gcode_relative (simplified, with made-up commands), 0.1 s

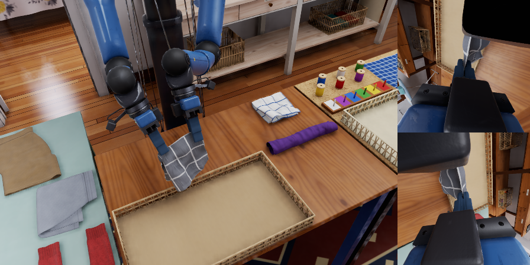R 618 -73 220, 42 33 -85, 84 22 50, 2. L 592 31 220, 49 12 -86, -84 -22 -50, 7. Base. Camera 1243 -28 872, -71 7 -70, 17 98 -7

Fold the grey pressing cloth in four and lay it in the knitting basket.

T1 G91 G1 X0.1 Y-0.3 Z-0.4 A0.0 B0.0 C0.0 S1.4
T2 G91 G1 X0.0 Y0.0 Z0.0 A0.0 B0.0 C0.0 S7.3
